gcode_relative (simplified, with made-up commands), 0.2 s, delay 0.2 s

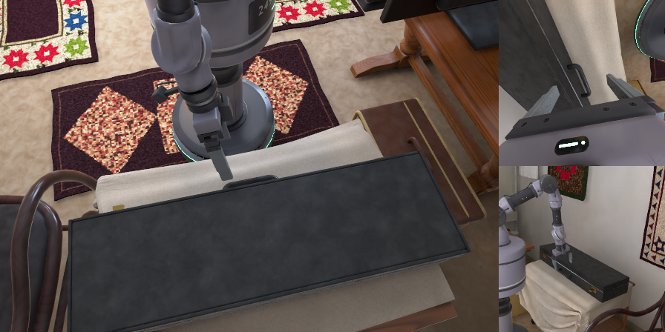R 262 -369 750, 32 -10 -94, -54 80 -27, 110. Camera 478 -660 1412, -21 39 -90, 87 49 1

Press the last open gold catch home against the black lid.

G91 G1 X-31.8 Y-35.5 Z-5.2 A-7.3 B-3.1 C-1.0 S110.0
